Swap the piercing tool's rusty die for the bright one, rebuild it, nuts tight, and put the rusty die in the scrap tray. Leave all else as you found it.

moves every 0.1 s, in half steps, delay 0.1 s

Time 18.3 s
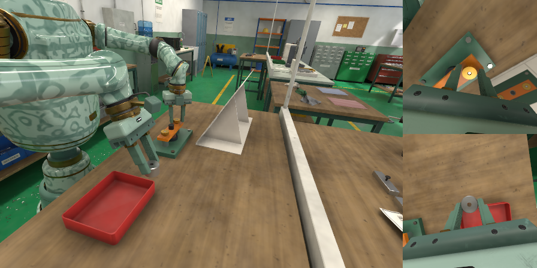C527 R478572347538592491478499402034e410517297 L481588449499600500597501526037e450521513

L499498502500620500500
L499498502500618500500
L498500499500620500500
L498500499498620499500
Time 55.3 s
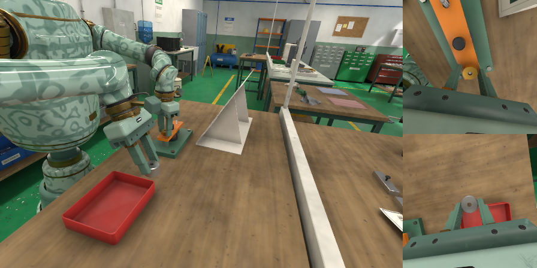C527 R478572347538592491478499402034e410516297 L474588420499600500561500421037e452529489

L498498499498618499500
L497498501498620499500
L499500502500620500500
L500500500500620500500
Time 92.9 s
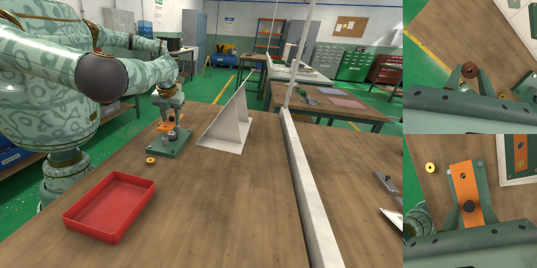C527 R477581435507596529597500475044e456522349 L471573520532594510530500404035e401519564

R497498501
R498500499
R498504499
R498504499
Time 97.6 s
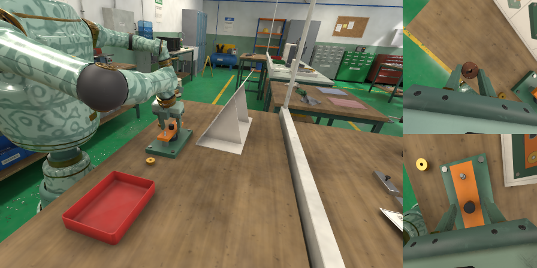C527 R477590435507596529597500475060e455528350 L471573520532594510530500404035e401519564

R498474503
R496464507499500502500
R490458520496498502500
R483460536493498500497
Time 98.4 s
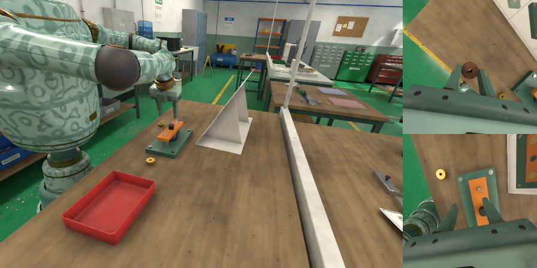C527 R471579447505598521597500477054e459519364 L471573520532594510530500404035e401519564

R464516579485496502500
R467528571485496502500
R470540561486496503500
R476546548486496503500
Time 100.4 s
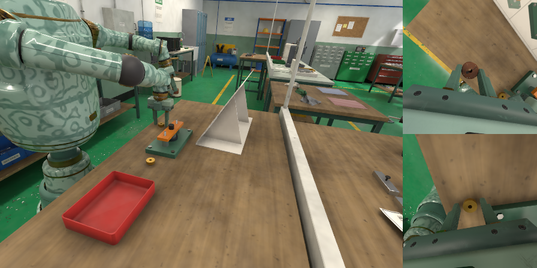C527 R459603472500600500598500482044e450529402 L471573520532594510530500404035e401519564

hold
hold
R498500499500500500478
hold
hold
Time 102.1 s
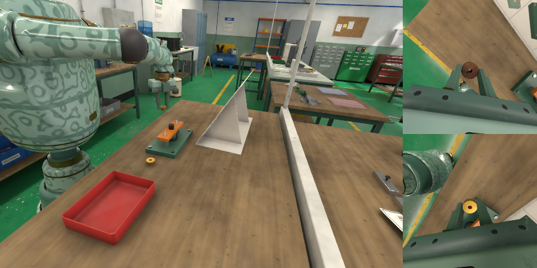C527 R463580468500600500576500566028e455511398 L471573520532594510530500404035e401519564

R543482451500400500500
R546490446500400500500
R546494446499400502500
R543500451499408502500
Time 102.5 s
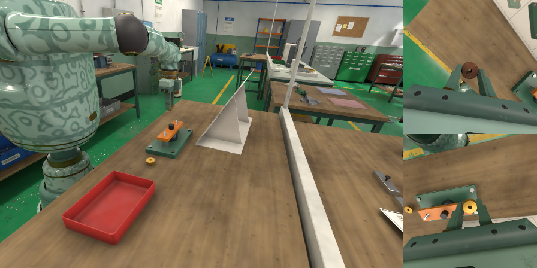C527 R473576458500600500511500599028e457505390 L471573520532594510530500404035e401519564

R536510459500420500500
R525516470500440500500
R513520482500464500500
R507518492500482500500
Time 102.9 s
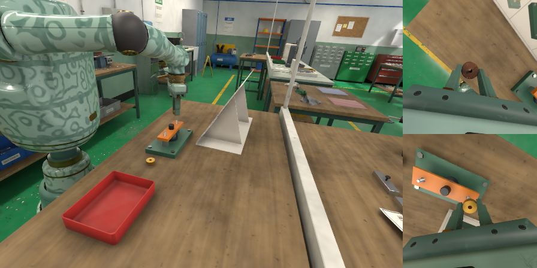C527 R480579450500600500459500591028e458504384 L471573520532594510530500404035e401519564

R502512497
R498506499
hold
hold
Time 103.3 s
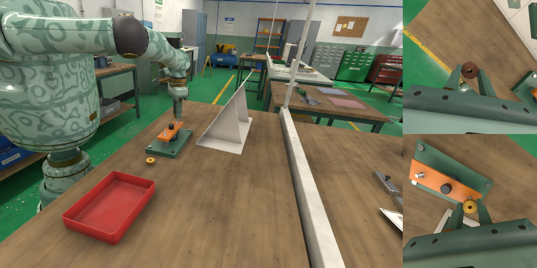C527 R481582450500600500455500589028e458505384 L471573520532594510530500404035e401519564

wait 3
R496502500
R497506498
R498508499
R500510500
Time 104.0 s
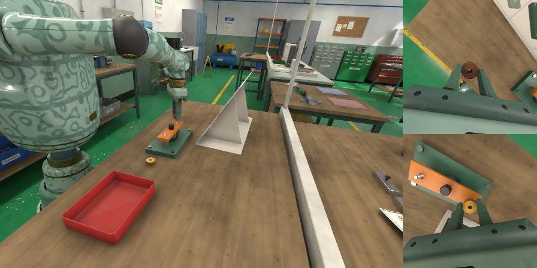C527 R480583450500600500455500589028e459506384 L471573520532594510530500404035e401519564

R500510500
R500510500
R498494499
hold
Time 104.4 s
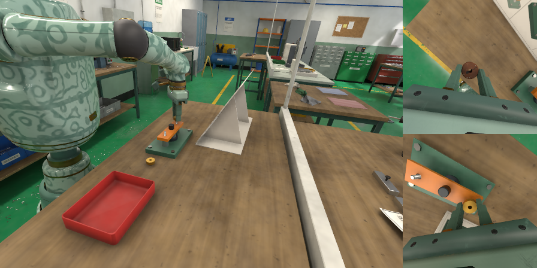C527 R480585450499600500455500589028e459507384 L471573520532594510530500404035e401519564

R500494500
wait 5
R500500500
hold
R500502500
hold
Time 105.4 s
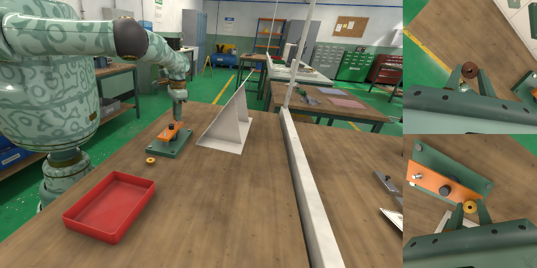C527 R480584450499600500455500589028e458507384 L471573520532594510530500404035e401519564

R499502502
R497500501
hold
R498498499
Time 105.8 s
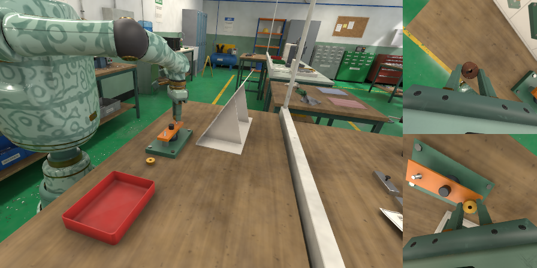C527 R480584450500600500455500589028e458507384 L471573520532594510530500404035e401519564

R501498498
hold
R500500500
R500504500
R500508500
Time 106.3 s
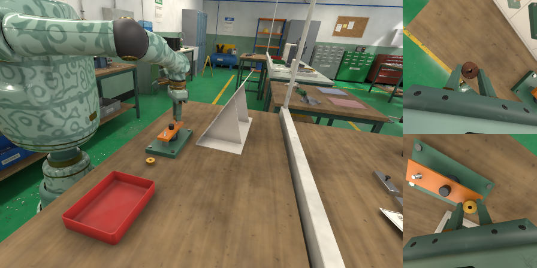C527 R480584450499600500455500589028e459507384 L471573520532594510530500404035e401519564

R500508500
R500508500
R500510500
R500508500
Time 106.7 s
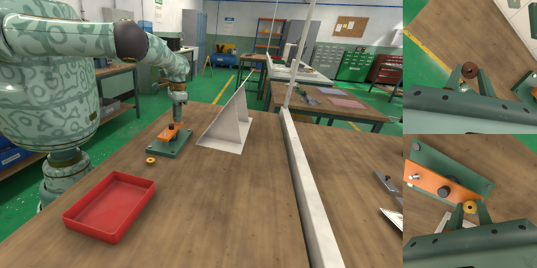C527 R480586450499600500455500589028e458508384 L471573520532594510530500404035e401519564

hold
hold
R500506500501546498490
R500506500499594497500
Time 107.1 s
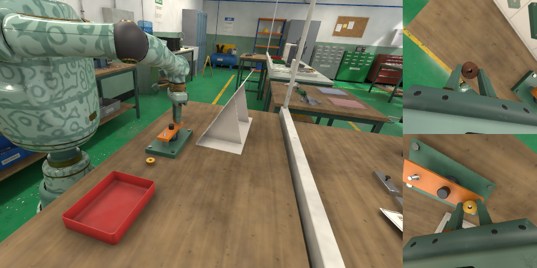C527 R480587449499600500459500591028e458508384 L471573520532594510530500404035e401519564

R500506500498612499500
R500506500500614500500
R500506500500614500500
R500506500498614499500
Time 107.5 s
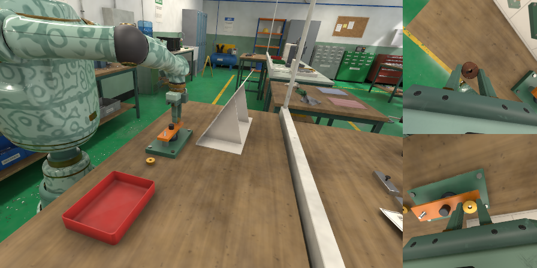C527 R480587450500600500538500592028e459510383 L471573520532594510530500404035e401519564

R500506500498614499500e499522497
R498506499498616499500
R498508499501616498500
R498508499501614498500
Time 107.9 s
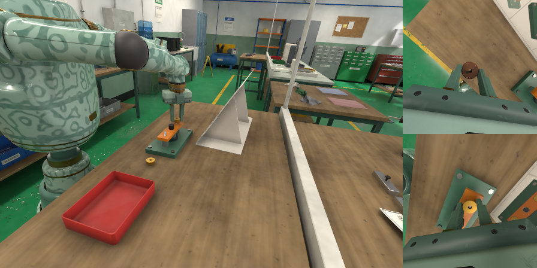C527 R480587450500600500594500533028e459513383 L471573520532594510530500404035e401519564

R498508499500616500500
R498508499500616500500
R498508499498614499500
R497508498498614499500e498528496
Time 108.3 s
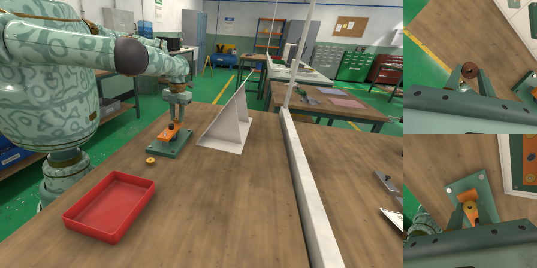C527 R481587450500600500587500451028e459516382 L471573520532594510530500404035e401519564

R497508498498614499500
R496508500500614500500
R496508500500616500500
R496508500500616500500
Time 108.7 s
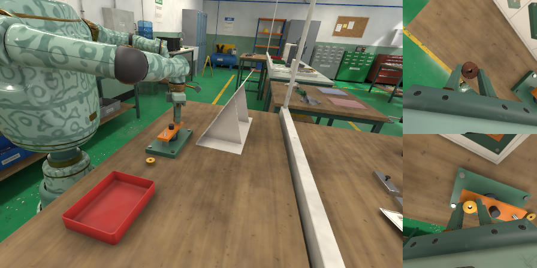C527 R481587450500600500521500402028e458521381 L471573520532594510530500404035e401519564

R496508500500614500500
R496508500500614500500
R496508500500612500500
R496508500500614500500e492534502
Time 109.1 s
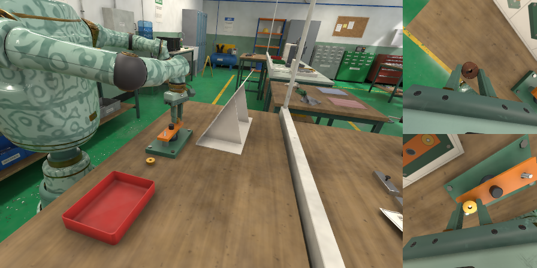C527 R481587449500600500440501420028e458525380 L471573520532594510530500404035e401519564

R495508501500614500500
R495508501500614500500e495520504
R496508502500614500500
R496508502500606500500
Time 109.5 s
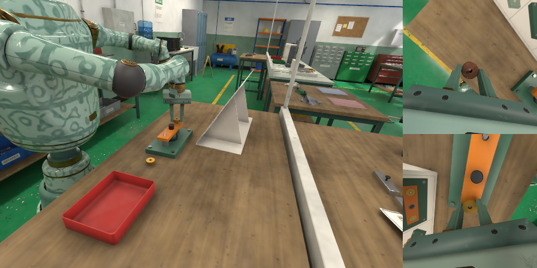C527 R481587449500600500400500491028e456530381 L471573520532594510530500404035e401519564

R496508502500568500500
R497508501500516500510
R497508501499454502509
R497508501499406502500
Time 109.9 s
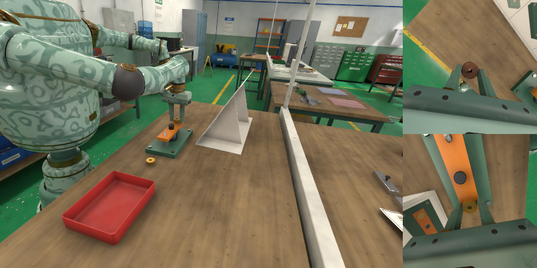C527 R480587449500600500403500525037e456532381 L471573520532594510530500404035e401519564

R499498502502384501500
R498498499502382501500
R499498497502380501500
R500498500502380501500
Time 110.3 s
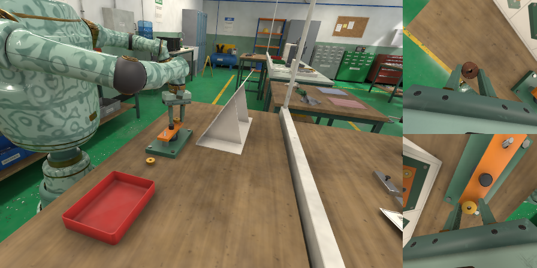C527 R480588450500600500417500444037e457527381 L471572520532594510530500404035e401519564

R500498500500380500500
R498498499500378500500
R498498499501380503500
R500498500501382503500
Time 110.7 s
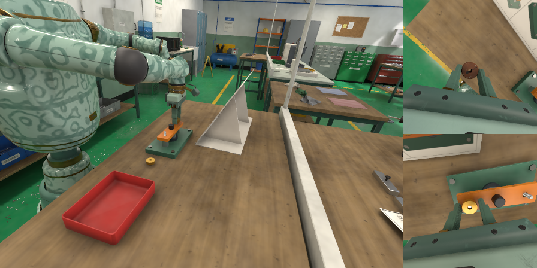C527 R480588450500600500493500400037e458522381 L471573520532594510530500404035e401519564

R500498500502380501500e502486501
R500498500502378501500
R499500497500380500500
R500498500500382500500
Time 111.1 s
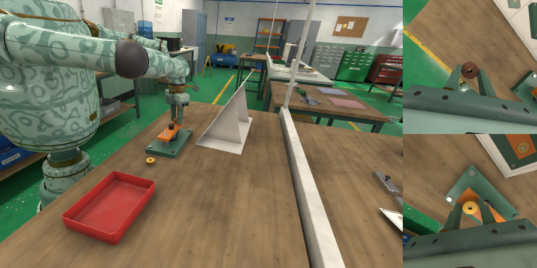C527 R480588450500600500574500432037e458518382 L471573520532594510530500404035e401519564

R500498500502380501500
R498498499502380501500
R498498499502380501500
R497498501499380502500
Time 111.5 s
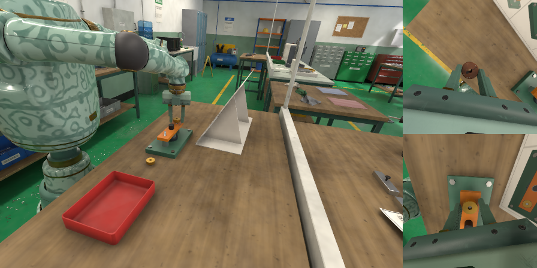C527 R480588450500600500599500516037e459514382 L471573520532594510530500404035e401519564

R500500500499382502500
R500500500502380501500
R500498500502380501500
R498498499500380500500
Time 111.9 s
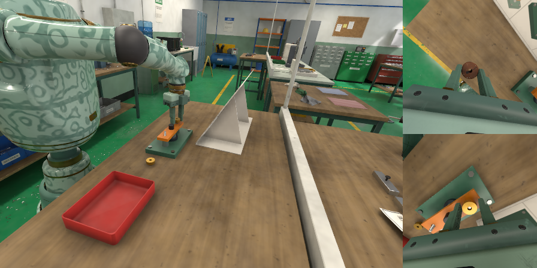C527 R480588450500600500550500586037e459510384 L471573520532594510530500404035e401519564

R498498499499378502500e499498502
R500498500499388502500
R501500498500430500500
R500500500500482500482
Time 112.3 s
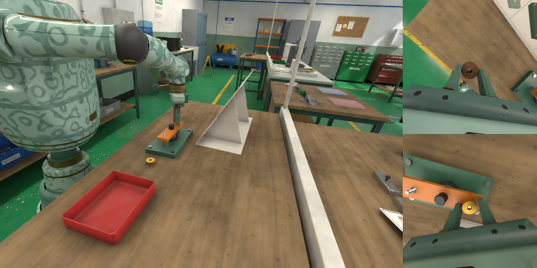C527 R480588450500600500470500595037e458509384 L471573520532594510530500404035e401519564

R498500499500546500500
R497498501500596500500
R497498501501616498500
R497500501499620497500
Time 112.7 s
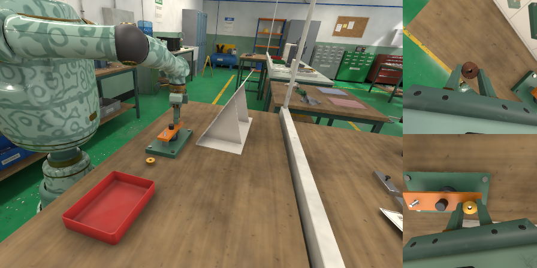C527 R480588450500600500512500599028e458510384 L471573520532594510530500404035e401519564

R497500501498620499500
R497500501500620500500
R497500501500620500500
R497500501500620500500
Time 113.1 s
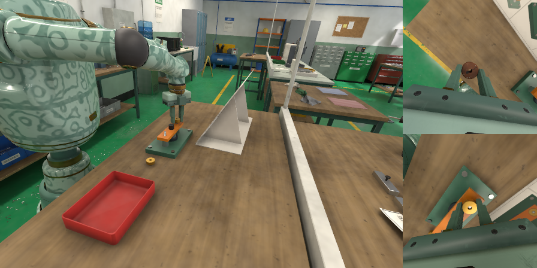C527 R480588449500600500585500553028e459512383 L471573520532594510530500404035e401519564

R497500501501622498500
R497500501501620498500
R497500501500618500500e499522495
R497500501498618499500
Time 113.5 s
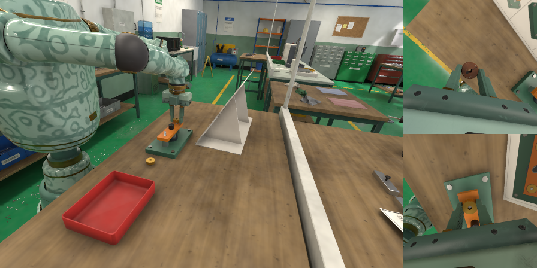C527 R480588449500600500594500467028e459514382 L471573520532594510530500404035e401519564

R497500501498622499500
R497500501499622497500
R497500501499622497500
R497500501498620499500
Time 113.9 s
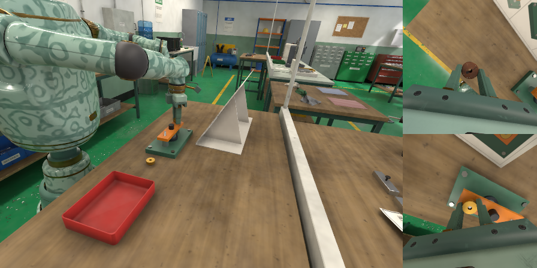C527 R480588450500600500532500405028e458519382 L471573520532594510530500404035e401519564

R497500501498620499500
R497500501498618499500e496528500
R497500501498620499500
R497500501500620500500
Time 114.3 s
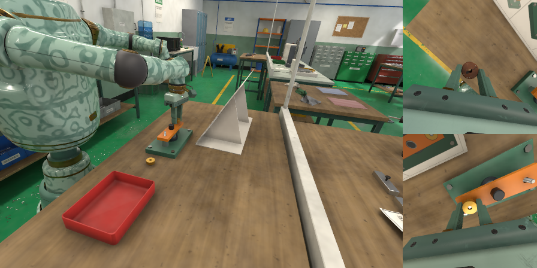C527 R481588450500600500447500415028e458523381 L471573520532594510530500404035e401519564

R497500501500622500500
R497500501498622499500
R497500501498620499500
R496500500500612500500
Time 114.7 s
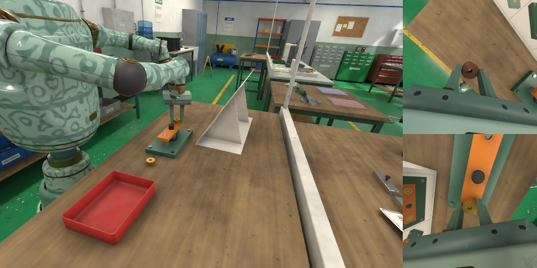C527 R481588450500600500401500490028e457529381 L471573520532594510530500404035e401519564

R496500500500570500500
R496500500500526500500
hold
hold
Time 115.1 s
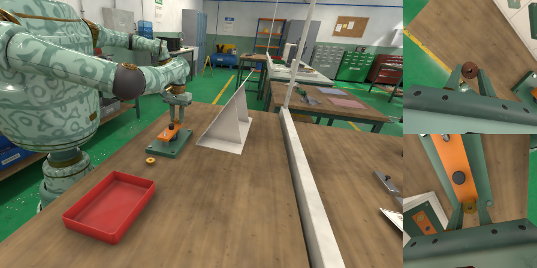C527 R481588450500600500405500532028e456532381 L471573520532594510530500404035e401519564

R498498499500500500500
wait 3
R497498501500448500510
R497498501500398500509
R497498501502380501500
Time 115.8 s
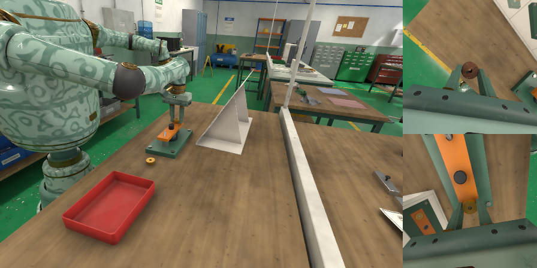C527 R481588450500600500402500518030e456531381 L471573520532594510530500404035e401519564

R498498499502380501500
R499498497502380501500
R499498497500380500500
R500498500500380500500
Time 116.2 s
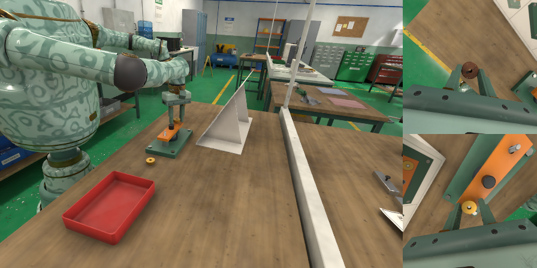C527 R480588450500600500424500435037e457525381 L471573520532594510530500404035e401519564

R499498502502380501500
R500498500502380501500
R501498498500380500500
R500498500500380500500
